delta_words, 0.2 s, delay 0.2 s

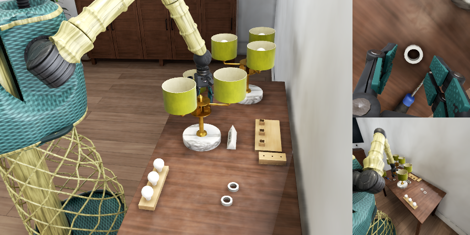R 82 841 1483, 1 100 -1, -97 0 -24, 54. Base. Camera 937, -4 53 84, 100 7 0

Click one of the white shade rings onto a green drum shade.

R left 2 down 7 away 2 cw 1 B500500500
